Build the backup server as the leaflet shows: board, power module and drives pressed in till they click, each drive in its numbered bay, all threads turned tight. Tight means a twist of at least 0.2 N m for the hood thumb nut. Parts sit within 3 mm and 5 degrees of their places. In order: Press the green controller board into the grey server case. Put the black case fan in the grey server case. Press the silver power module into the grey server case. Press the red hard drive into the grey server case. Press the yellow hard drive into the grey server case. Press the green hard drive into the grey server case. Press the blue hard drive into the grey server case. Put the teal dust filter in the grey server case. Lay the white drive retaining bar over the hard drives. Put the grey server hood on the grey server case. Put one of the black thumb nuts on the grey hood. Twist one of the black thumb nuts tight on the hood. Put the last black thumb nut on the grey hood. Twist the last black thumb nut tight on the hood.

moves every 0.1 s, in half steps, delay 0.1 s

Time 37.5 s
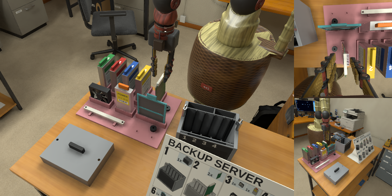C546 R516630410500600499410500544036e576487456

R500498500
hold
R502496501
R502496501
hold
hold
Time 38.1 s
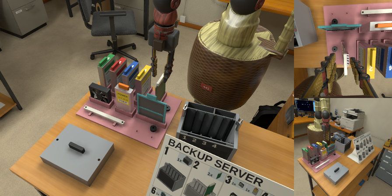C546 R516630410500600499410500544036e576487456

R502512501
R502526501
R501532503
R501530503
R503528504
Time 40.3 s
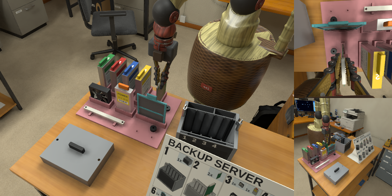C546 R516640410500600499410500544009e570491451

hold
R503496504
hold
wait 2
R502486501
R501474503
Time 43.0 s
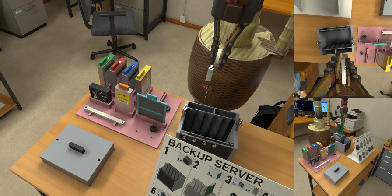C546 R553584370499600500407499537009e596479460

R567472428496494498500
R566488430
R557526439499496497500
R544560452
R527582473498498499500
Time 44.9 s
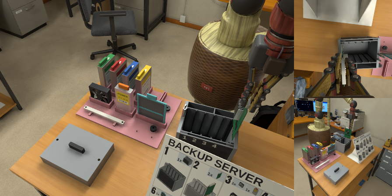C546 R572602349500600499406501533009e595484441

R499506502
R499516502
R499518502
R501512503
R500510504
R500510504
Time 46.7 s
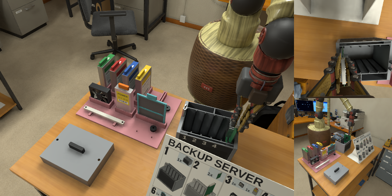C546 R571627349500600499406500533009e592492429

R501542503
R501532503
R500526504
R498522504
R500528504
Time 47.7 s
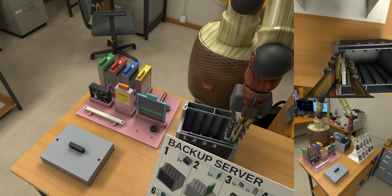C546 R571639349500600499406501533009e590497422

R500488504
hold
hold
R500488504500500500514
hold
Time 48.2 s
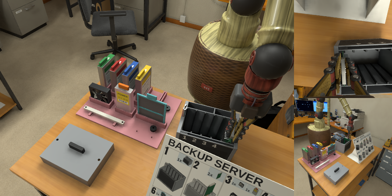C546 R571639349500600499406501533009e590496424

hold
hold
hold
hold
hold
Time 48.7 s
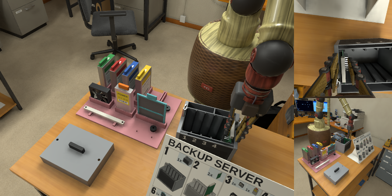C546 R572637349500600499406501533023e591496424

hold
hold
hold
hold
R499472502
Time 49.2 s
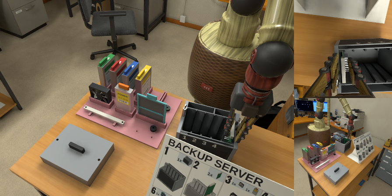C546 R571637349500600499406500533023e591496424

R499444502500498500516
R495418506
R485414513500496500500
R455436527500486500500
R427468544501474498500
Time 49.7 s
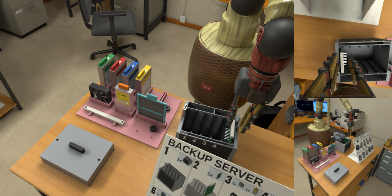C546 R570623350500600498405500531030e592490432

R411490554503468499500
R406496554502468501500
R410500556502468501500
R410500556502468501500
R409500558501466503500
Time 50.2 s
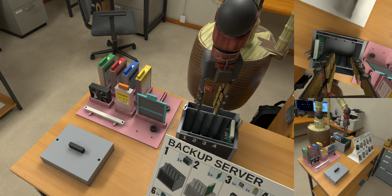C546 R548619362501600499400501504039e585488439

R407500557501466503500
R407500557501468503500
R408500555501468503500
R410500556501468503500
R410500556501468503500
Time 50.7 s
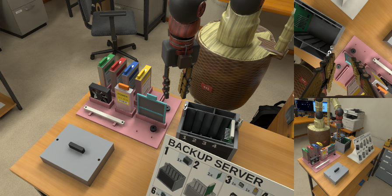C546 R523620377501600499404500474039e577489443

R408500555501468503500
R408500555502466501500
R407500557502466501500
R405500556499468502500
R408500555499468502500
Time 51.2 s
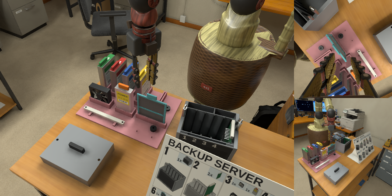C546 R498620391501600499416500446039e565491446

R410500556501468503500
R409500553501468503500
R409500553501468503500
R409500553501468503500
R412502552501468503500
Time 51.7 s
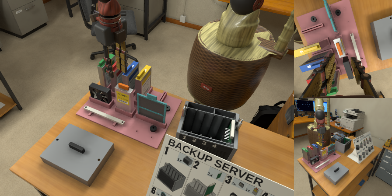C546 R473621405501600499436500423039e552496449

R421510548501470503500
R433520541499476502500
R463530524499486502500
R489536508
R504522500
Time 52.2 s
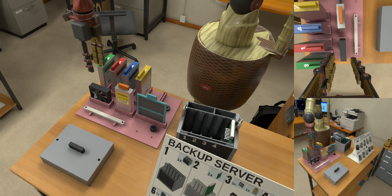C546 R454625417501600499456499410039e539504452

R505504498501500503500
hold
hold
hold
hold
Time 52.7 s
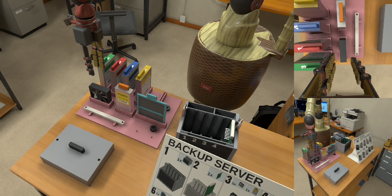C546 R454628417500600499456499410039e538505451

R505498498
hold
R505496498
hold
hold
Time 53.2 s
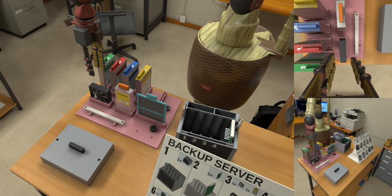C546 R454629416500600499456499410039e538505451

hold
R504522502
R504550502
R504572502
R500574500
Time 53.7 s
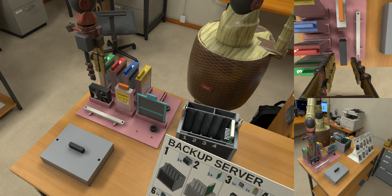C546 R454636416500600499456499410039e536507450

R503568499
R504554500
R504542500
R504534502
R504520502
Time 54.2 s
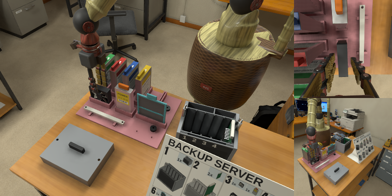C546 R454653416500600499456499410039e530516448

hold
hold
R504494500499500502461
hold
R503496499500500500500
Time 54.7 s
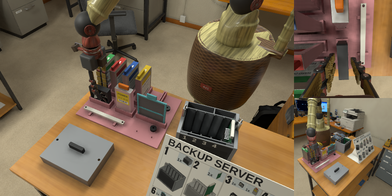C546 R454655416499600499456499410039e529517447

hold
hold
hold
R504496502
hold
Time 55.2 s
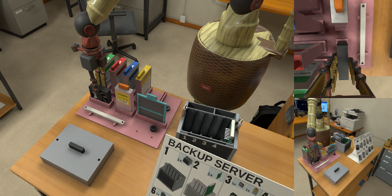C546 R454655416499600499456499410024e529517447

hold
hold
R502484501
R502474501
R502466501
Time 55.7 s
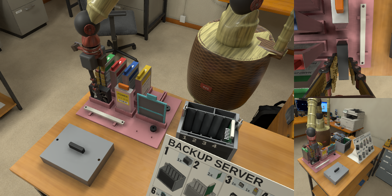C546 R454653416499600499456499410024e529517448

R504468500
R503466499
R503460499
R502442501
R502424501
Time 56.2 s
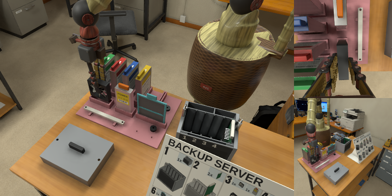C546 R454644416499600499456499410024e532512449

R504406500
R512398499
R526396493
R544404484501498498500
R566424475
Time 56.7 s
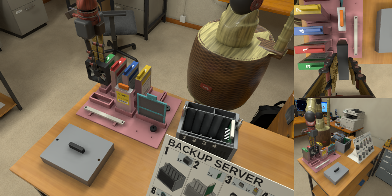C546 R458620415499600499456498410024e542501452

R585446468501496498500
R595470466
R598484464501496498500
R601494463499496497500
R603496464499496497500
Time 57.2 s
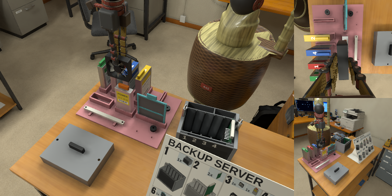C546 R480610407499600499459499409024e560491453

R603498464498496499500
R603496464498496499500
R603498464499496497500
R603498464
R601498463499496497500e538486499
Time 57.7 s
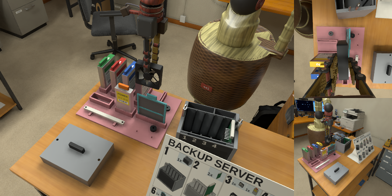C546 R507610397499600499462499407024e576485454

R601498463
R601498463499496497500
R600498465499496497500
R599498466499496497500
R599500466499496497500
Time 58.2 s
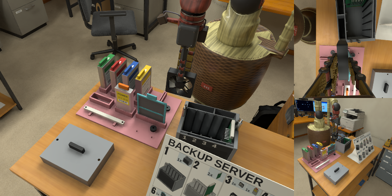C546 R534609386499600499465499406024e587482456

R591508469
R573518474499498497500
R543532485
R515536496
R501524503
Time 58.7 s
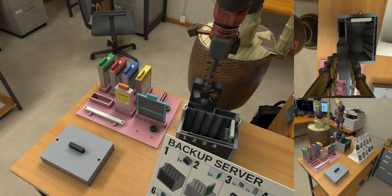C546 R553615379500600500467500406024e592482454

hold
hold
hold
hold
hold
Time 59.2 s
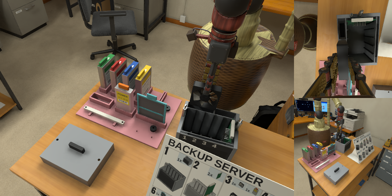C546 R553617380501600499467499406024e591483453

hold
R496496503
hold
hold
R500498504
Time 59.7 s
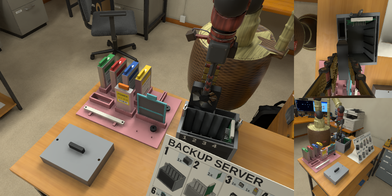C546 R552617379501600499467499406024e591483453

hold
R500502504
R500510504499498502500
R500518504
R500516504
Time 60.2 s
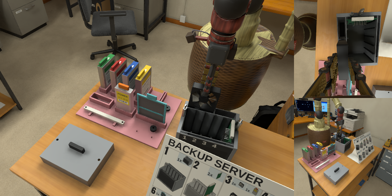C546 R552619380500600499468499405024e591483452

R500512504
R500510504
R500508504
hold
hold
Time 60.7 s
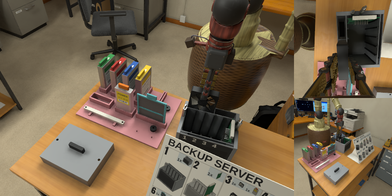C546 R552623380500600498468498405024e590484450

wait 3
R500494504
hold
R502496505
hold
R500496504501500498500
R500500504
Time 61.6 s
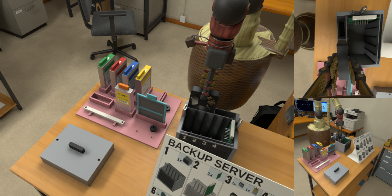C546 R552623380499600498468498405024e590484451

R500516504
R500534504
R501546503
R501546503
R500536504
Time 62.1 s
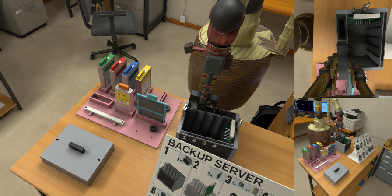C546 R552630380500600498467498406024e588486447

R500524504
R502518505
R502514505
R500508504
hold
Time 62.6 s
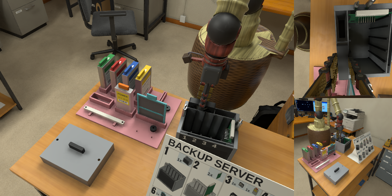C546 R552637380500600498467498406024e585489442

hold
R500502504501500498511
hold
hold
hold
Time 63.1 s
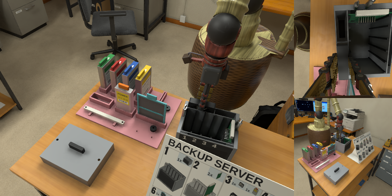C546 R552637380500600498467498406024e585489442

hold
hold
hold
hold
hold
R499470502
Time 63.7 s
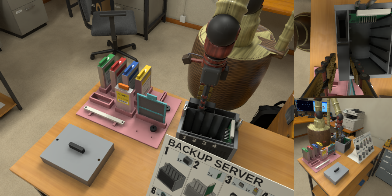C546 R552638380501600499467499405035e585490442

R494442504500500500491
R477420511
R457420519500502500500
R429438525500504500500
R409466531502504501500
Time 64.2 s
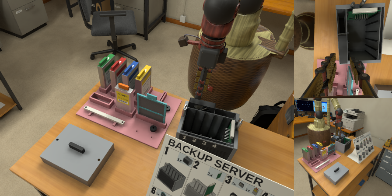C546 R546622382501600498467498406034e588485450

R396488534502506501500
R394498535502506501500
R395500537502506501500
R394498539501506503500
R394498539501506503500
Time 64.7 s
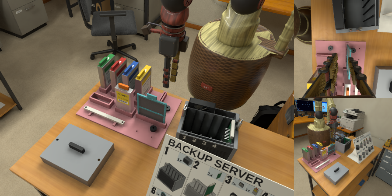C546 R518620391501600498462499408026e578486451

R395500537501504503500
R395502537501504503500
R396502535501506503500
R404508533501506503500
R419518529501504503500
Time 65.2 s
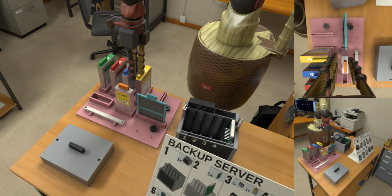C546 R490620400501600499457499410026e564491450

R453532519
R483538507
R501526503
hold
hold
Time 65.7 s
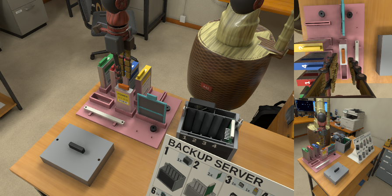C546 R481628404500600499456499410026e554496448

R502498501
hold
hold
R503498499
R504498497
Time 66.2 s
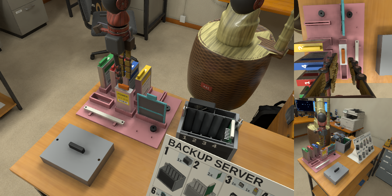C546 R481628403500600499456499410026e554496448

hold
hold
hold
R502518501500502500500
R502538501
R504546502
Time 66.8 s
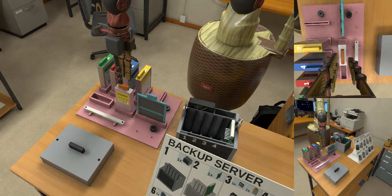C546 R481629403500600499456499410026e554497447

R502536501
R504520502
hold
R504496502
R504496502499500502474
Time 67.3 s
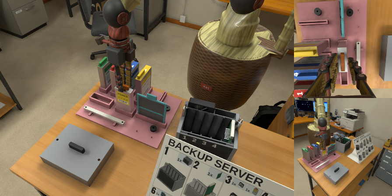C546 R481638403500600499456499410026e550500445

hold
R502496501500500500500
R502498501
hold
hold
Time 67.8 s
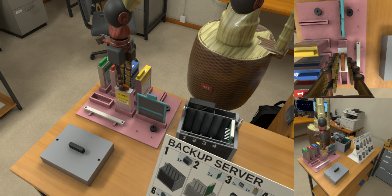C546 R481638403499600499456499410016e550500445

hold
hold
hold
hold
hold
